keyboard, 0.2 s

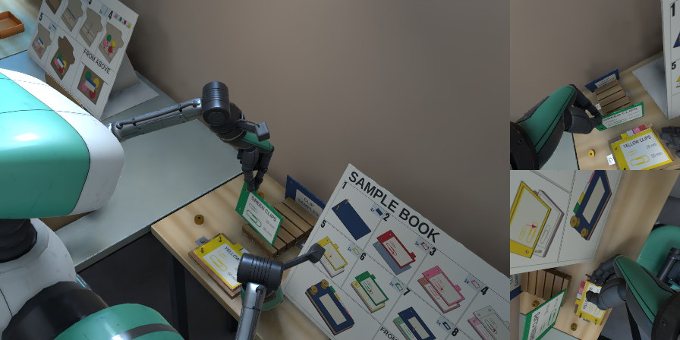R 46 948 737, -20 44 88, 32 88 -36, 17, tips 15 31 124, 21 63 126, 4 63 125, -12 64 122, -27 65 109. L 30 857 887, -4 96 -28, -70 -22 -68, 0, tips 15 -40 125, 16 -52 126, 6 -45 64, -10 -42 57, -22 -41 52. Base. Camera 1000, 3 68 74, 100 -4 0

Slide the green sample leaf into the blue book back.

R> d3 r10 i6 l3 L> a4 s2 k3 j3
